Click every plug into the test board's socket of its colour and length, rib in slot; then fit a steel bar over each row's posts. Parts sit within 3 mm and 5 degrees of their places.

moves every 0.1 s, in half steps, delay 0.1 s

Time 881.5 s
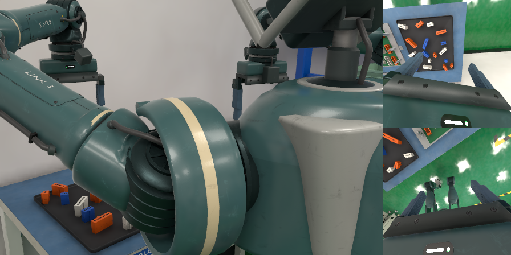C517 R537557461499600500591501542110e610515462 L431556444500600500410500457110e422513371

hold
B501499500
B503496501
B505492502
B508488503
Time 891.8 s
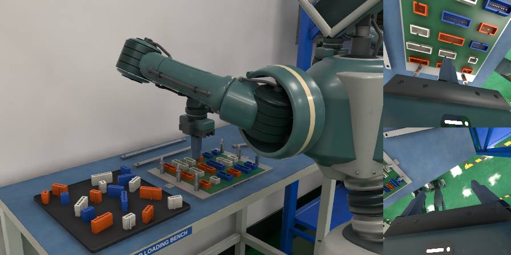C517 R617557564500600500591500541110e680532539 L500606516500600500569500427000e467524454

L403488450500470500500
R499500498 L389496442500466500500e470504410
L384502438500466500500e477508413
L386512441500466500500e478532415
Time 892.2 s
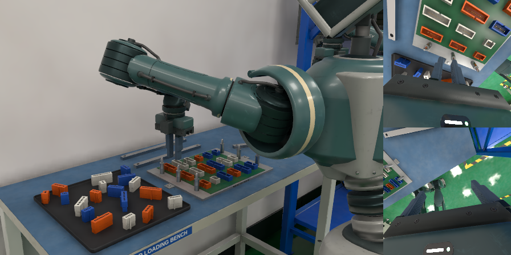C517 R617557564500600500591500541110e680532539 L481603506500600501582501443025e461524438

L394522446498468501500e483542431
L421524460498476501500
L452518476500486500500
L479512489500494500500
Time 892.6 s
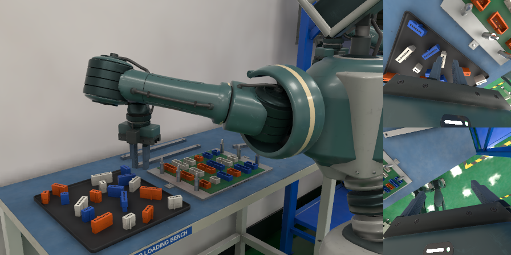C517 R617557564500600500591500541110e680532539 L459607494500600500593500463025e457531422

hold
L500500500
hold
L500502500
L500512500
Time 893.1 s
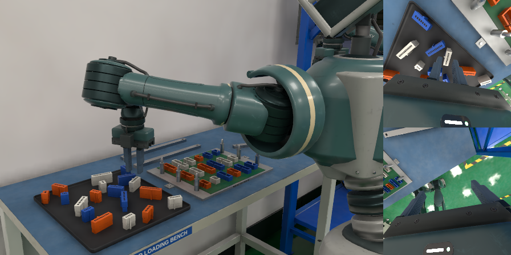C517 R617557564500600500591500541110e680532539 L456609493500600500594500465025e457532421

L500522500
L498530501
L498530501
L500524500
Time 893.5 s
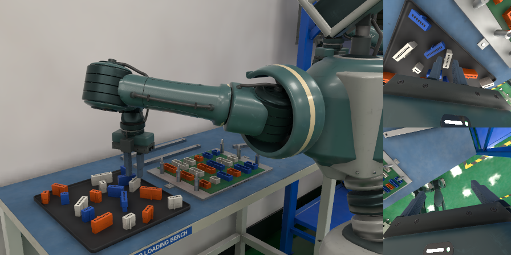C517 R617557564500600500591500541110e680532539 L456613493500600500594500465025e457533422

L502516499500502500475
L500508500
hold
L500502500
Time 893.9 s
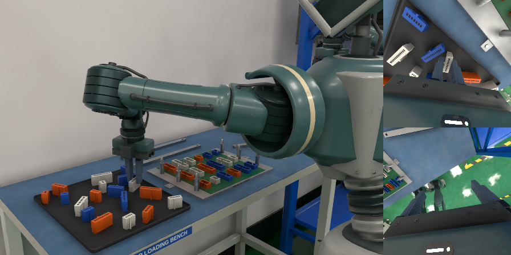C517 R617557564500600500591500541110e680532539 L456617493500600500593500464018e456535423

L500498500
L500484500
L503462501500498500500
L507440503500494500500
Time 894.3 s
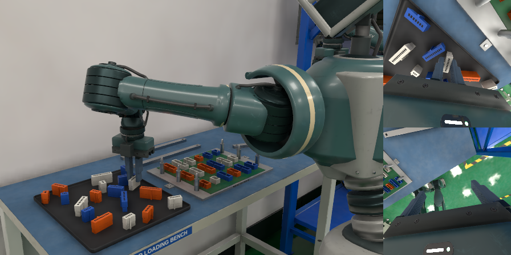C517 R617557564500600500591500541110e680532539 L456614493500600500593500464017e456534422

L517430508500488500500e506466499
L541440521500472500500e507466519
L568458538498452501500
L590478550500436500500
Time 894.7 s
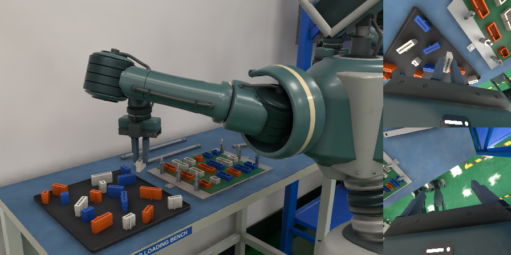C517 R617557564500600500591500541110e680532539 L463601496500600500598501481017e457528423

L606494557499426498500
L612500560501422497500e526472587
L610502559502422499500
L594508550500430500500
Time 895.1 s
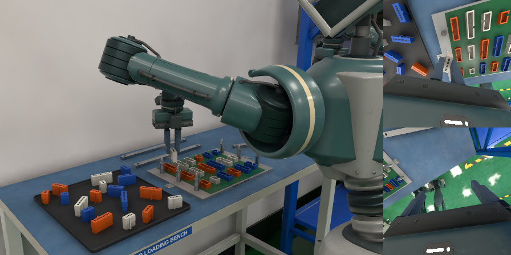C517 R617557564500600500591500541110e680532539 L485599509500600500594500535017e461523439

L577516541500444500500
L547526527502464499500
L523532511502482499500
L508530505502492499500
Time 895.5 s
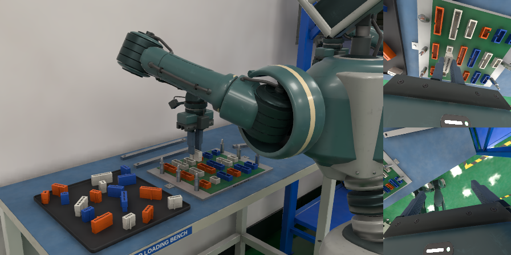C517 R617557564500600500591500541110e680532539 L500603517499600500575501566017e468521454

L501522502
L500510500
hold
hold
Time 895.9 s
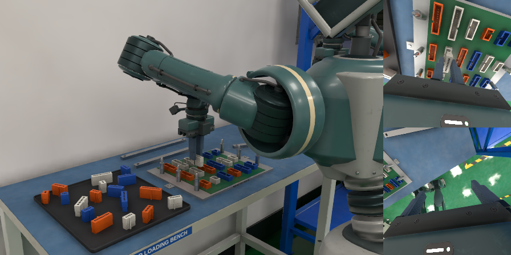C517 R617557564500600500591500541110e680532539 L500607517500600500574500568017e468523456

hold
L500508500
L498514501500498500500
L498516501
L500514500
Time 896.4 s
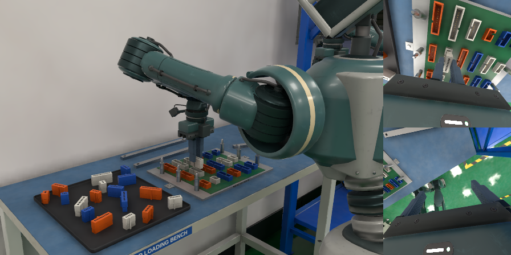C517 R617557564500600500591500541110e680532539 L500609517500600500573500568017e468524456

L500514500
L500516500
L500520500
L500522500
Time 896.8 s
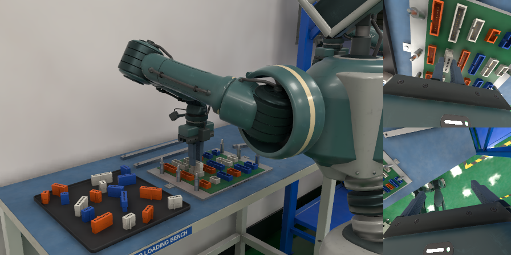C517 R617557564500600500591500541110e680532539 L500612517499600500573500568017e468526457

L500524500
L500528500
L500524500
hold
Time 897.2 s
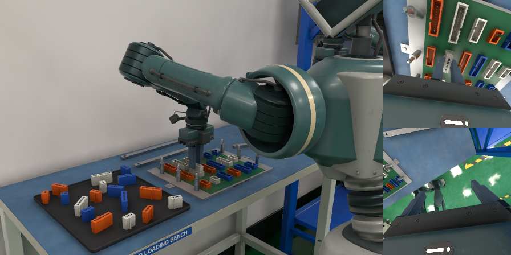C517 R617557564500600500591500541110e680532539 L500614517499600501573500568017e468527458

L500510500
L500500500
L500498500
hold
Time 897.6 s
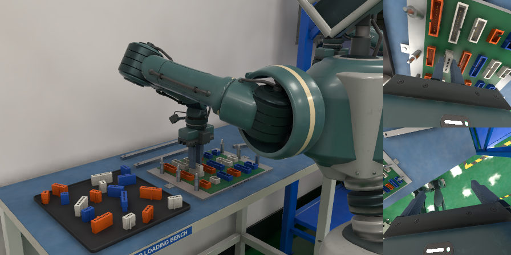C517 R617557564500600500591500541110e680532539 L500614517499600500573500568017e468527458

L500498500499500498500
hold
hold
L500498500500500500510
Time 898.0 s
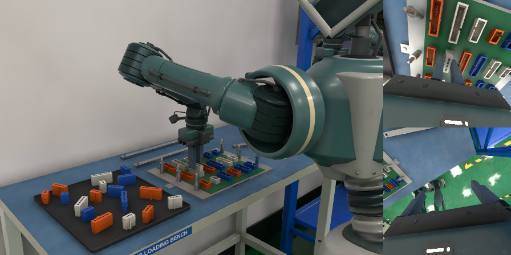C517 R617557564500600500591500541110e680532539 L500614517500600500573500568017e468527458

L500498500500500500506
hold
hold
L500498500
L502480499e503484498
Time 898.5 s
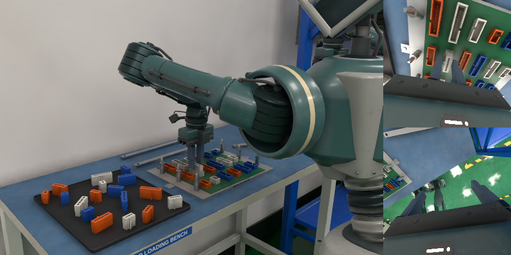C517 R617557564500600500591500541110e680532539 L500614517500600500573500568023e468527458

L500460496500500500520
L495452480500504500500
L488454458500508500500
L478472422498516501500
